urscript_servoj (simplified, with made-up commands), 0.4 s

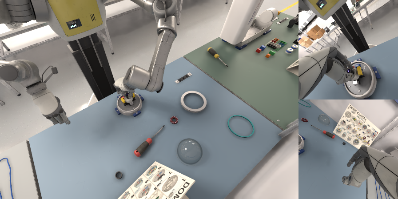R joints 90 84 -104 127 -131 50 -98, 517 -297 143, 0 0 -100, 100 0 0, 22, tips 14 24 134, 16 77 135, 7 47 80, -11 43 71. L joints 82 27 -95 66 -50 83 59, 536 -4 95, 0 -1 -100, 97 26 0, 11, tips 16 -35 134, 26 -63 136, 6 -62 135, -11 -45 61. Torso joints 783. Base. Camera 1004 -169 705, -50 31 -81, 58 81 -4
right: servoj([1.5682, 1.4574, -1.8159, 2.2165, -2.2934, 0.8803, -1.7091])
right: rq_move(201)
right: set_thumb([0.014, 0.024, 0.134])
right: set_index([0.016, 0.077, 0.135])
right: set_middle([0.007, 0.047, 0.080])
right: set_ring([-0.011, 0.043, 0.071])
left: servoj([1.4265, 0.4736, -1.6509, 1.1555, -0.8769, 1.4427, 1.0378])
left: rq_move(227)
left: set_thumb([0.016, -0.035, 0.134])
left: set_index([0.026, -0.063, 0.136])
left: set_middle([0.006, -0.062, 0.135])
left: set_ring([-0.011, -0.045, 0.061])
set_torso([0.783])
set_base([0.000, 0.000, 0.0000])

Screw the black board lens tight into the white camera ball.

right: servoj([1.5691, 1.4566, -1.8150, 2.2181, -2.2932, 0.8821, -1.7076])
right: rq_move(200)
left: servoj([1.5483, 0.2867, -1.7441, 1.0589, -1.1139, 1.7483, 0.3645])
left: rq_move(255)
left: set_thumb([0.017, -0.049, 0.130])
left: set_index([0.024, -0.054, 0.133])
left: set_middle([0.006, -0.057, 0.133])
left: set_ring([-0.012, -0.046, 0.060])
set_base([0.000, 0.000, -0.0001])
